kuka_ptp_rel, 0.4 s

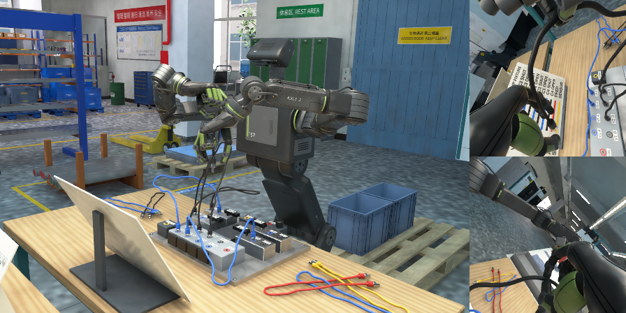R joints 90 4 -56 63 128 -73 -62, 454 150 438, -7 57 -82, -46 71 53, 0, tips 18 35 107, 22 52 109, 6 45 63, -10 43 56, -22 42 51. L joints 116 53 -103 89 115 -62 -23, 537 223 332, 6 5 -100, -57 82 0, 34, tips 15 -23 124, 24 -71 125, 6 -72 125, -10 -40 66, -22 -39 60. Torso joints 457. Base. Camera 1316 1103 612, -68 -70 -23, -72 69 3

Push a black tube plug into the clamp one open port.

R: PTP_REL {A1 -0.01, A2 0.04, A3 0.00, A4 0.10, A5 0.00, A6 0.03, A7 0.04}
L: PTP_REL {A1 0.08, A2 1.31, A3 0.16, A4 0.95, A5 -0.14, A6 -0.33, A7 -0.25}
L: GRIP(31.1)
L: SET_thumb({thumb_x 0.1, thumb_y 2.2, thumb_z 0.1})
L: SET_index({index_x 0.0, index_y -0.1, index_z 1.0})
L: SET_middle({middle_x 0.0, middle_y 0.2, middle_z 1.0})
L: SET_ring({ring_x 0.1, ring_y 0.3, ring_z 1.0})
L: SET_little({little_x -0.2, little_y 0.0, little_z -1.0})
